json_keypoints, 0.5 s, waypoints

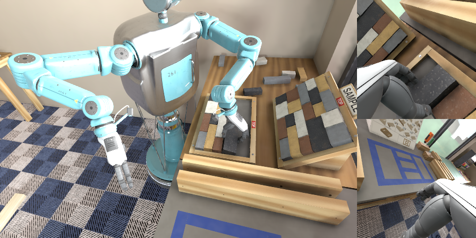R 380 -475 164, 0 0 -100, 91 -42 0, 96, tips 15 -12 123, 21 106 124, 4 106 125. L 493 -36 35, -23 -13 -96, -85 -46 26, 49, tips 15 -15 124, 21 -79 125, 3 -79 125. Base. Camera 812 -577 715, -58 47 -67, 69 71 -10
{"right": {"points": [380.2, -474.2, 283.7, 327.7, -450.3, 163.5, 432.8, -499.4, 163.9], "thumb": [15.0, -12.0, 123.1], "index": [21.2, 105.6, 124.3], "middle": [4.0, 106.3, 125.3]}, "left": {"points": [520.0, -20.4, 151.0, 463.3, -52.4, 44.4, 522.1, -20.4, 26.1], "thumb": [15.4, -15.0, 124.3], "index": [20.8, -79.3, 125.2], "middle": [3.1, -79.4, 125.2]}, "base": [0.0, 0.0, 0.000]}

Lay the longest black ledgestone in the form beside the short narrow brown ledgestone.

{"right": {"points": [380.0, -474.0, 283.7, 327.6, -450.1, 163.6, 432.7, -499.1, 163.9]}, "left": {"points": [519.9, -20.3, 150.9, 460.5, -53.9, 45.1, 524.7, -18.9, 25.2], "thumb": [15.3, -11.3, 124.5], "index": [20.8, -81.8, 125.5], "middle": [3.0, -83.1, 125.4]}, "base": [-0.1, 0.0, 0.000]}
